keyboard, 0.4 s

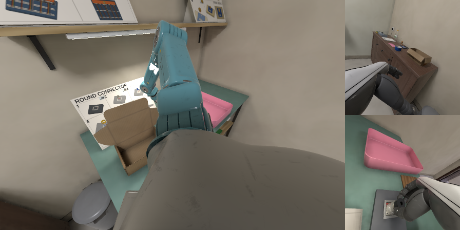R -51 471 599, -13 99 7, 99 13 -1, 18, tips 15 30 124, 24 63 125, 5 63 125. L -350 418 -253, -31 52 79, 90 -11 43, 96, tips 15 12 123, 21 -106 124, 4 -106 125. Base. Head -86 39. Camera 563, 0 63 77, 100 0 0

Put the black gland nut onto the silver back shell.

R> f3 k4 l6 x15 thumb -1 0 0
